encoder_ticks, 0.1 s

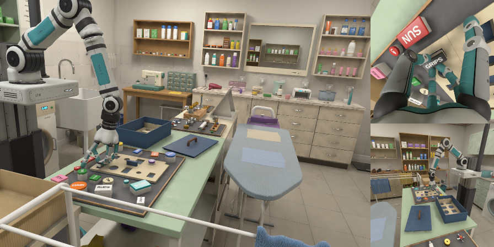R joints 1 46 115 -17 28 14, 475 -40 43, -13 -14 -98, 99 2 -14, 18, tips 0 -18 145, 91 -30 145, 9 14 145, -10 14 145, -89 -29 145. Torso joints 835. Base. Camera 1086 -906 519, -27 92 -27, 95 30 7
2057,2568,3361,1849,2362,2207,18,0,-18,145,91,-30,145,9,14,145,-10,14,145,-89,-29,145,835,0,0,2048

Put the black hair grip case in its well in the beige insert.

2057,2572,3360,1847,2358,2208,3,0,-8,140,91,-30,145,11,6,143,-10,5,142,-89,-29,145,835,0,0,2048
